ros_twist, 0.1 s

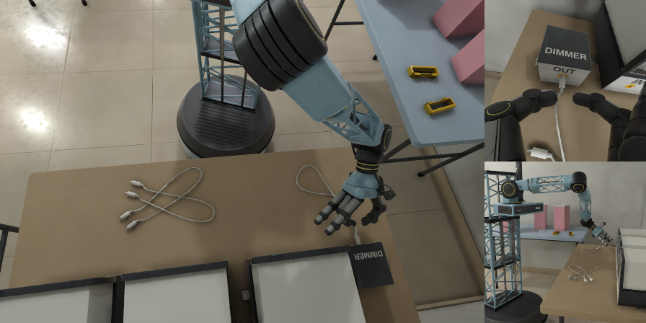R 639 573 79, 75 21 -62, 37 -92 14, 22, tips 0 -24 157, 30 125 157, 0 22 160, -30 125 157. Camera 859 191 883, -38 -2 -92, -22 97 7

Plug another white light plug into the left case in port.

twist: {linear: {x: -0.039, y: -0.025, z: 0.026}, angular: {x: 0.23, y: -0.40, z: 0.50}}
gripper: {position: 0.023}
thumb: {thumb_x: 0.000, thumb_y: 0.000, thumb_z: 0.000}
index: {index_x: 0.000, index_y: 0.000, index_z: 0.000}
middle: {middle_x: 0.000, middle_y: 0.000, middle_z: 0.000}
ring: {ring_x: 0.000, ring_y: 0.000, ring_z: 0.000}
